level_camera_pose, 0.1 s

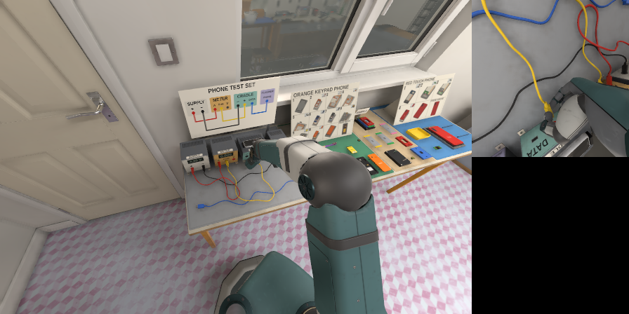R 115 666 496, 43 62 65, -71 68 -19, 2, tips 18 34 106, 19 57 108, 7 45 62. Base. Head 46 52. Camera 696, 0 79 61, 100 0 0
R529667374543562565429568481002t500500500i500500500m500500500 B500500500 E500500

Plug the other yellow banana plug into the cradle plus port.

R528667377542561567429568482000t500504498i501495497m500500501
